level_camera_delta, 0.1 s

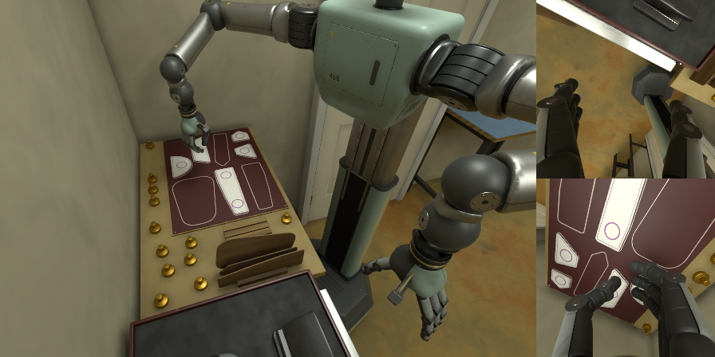R -252 655 906, 10 99 12, -66 16 -73, 14, tips 0 -16 144, 23 14 146, 0 16 146, -23 15 147. L 271 560 266, 1 100 1, -63 0 78, 126, tips 0 76 145, 23 -74 147, 0 -74 147, -23 -74 147. Base. Camera 1676, 1 67 74, 100 -2 0

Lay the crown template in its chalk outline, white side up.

R531490446493480504496t500504498i500497499m500498499r500497499 L500500500500500500500 B500500500
